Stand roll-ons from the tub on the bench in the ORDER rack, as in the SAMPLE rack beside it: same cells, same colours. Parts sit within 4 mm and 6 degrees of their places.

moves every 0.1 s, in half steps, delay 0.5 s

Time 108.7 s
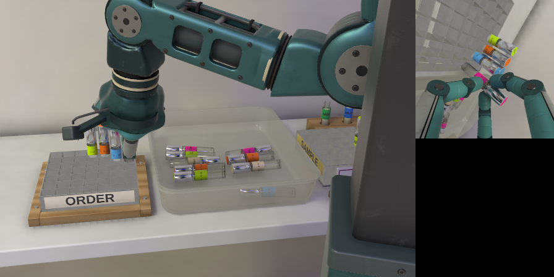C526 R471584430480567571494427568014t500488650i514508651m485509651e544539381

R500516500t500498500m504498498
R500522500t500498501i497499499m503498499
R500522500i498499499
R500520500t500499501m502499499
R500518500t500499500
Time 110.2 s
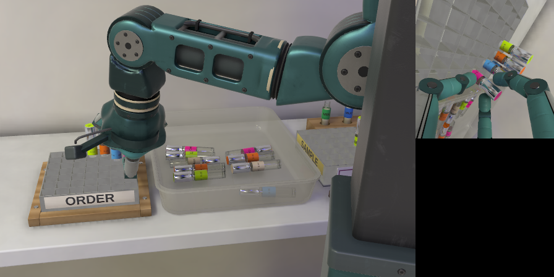C526 R471590430480567571494427568030t500477652i520511653m480512652e545539381

hold
R501492496
R502482491
R504468484498502501500
R507462481497506503500
R511466487493516506500
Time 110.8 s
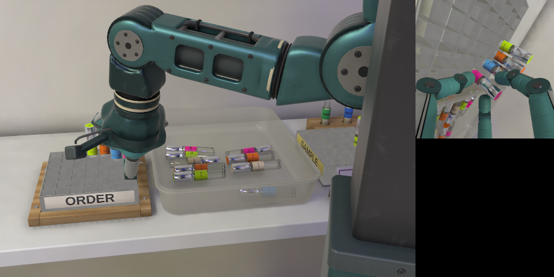C526 R471590430480567571494427568033t500476652i522512653m478512652e545539381

R517478495490528507500t500497500i502501500m498501500
R522488504486534508500t500491500i507504500m493504500
R527494509484536509500t500486500i512507500m488507500
R533496513484536511500t500484500i515508500m485508500
R537500514484534511500t500483500i516509500m484509500
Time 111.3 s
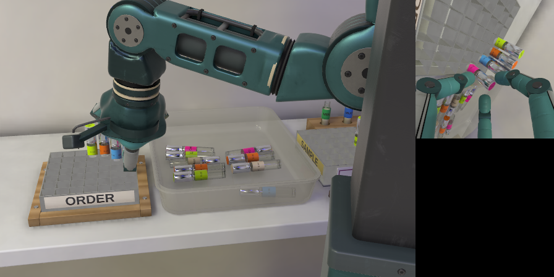C526 R472584426481568570497428569033t500476652i522513653m478513652e546539380

R538502516484534511500t500483500i516509500m484509500
R538502518486534508500t500483500i516509500m484509500
R541504520486536508500t500486500i513507500m487507500
R543506519486536508500
R543506519484534511500
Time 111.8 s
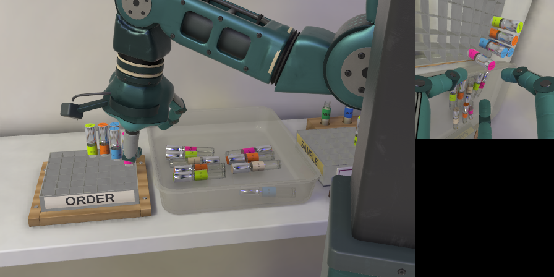C526 R479582428495576565524438575064t500459652i535520653m465520653e547540381

R545506520484534511500
R546508522486534510500
R546510522486536508500
R546510522486536508500
R544510523484534511500
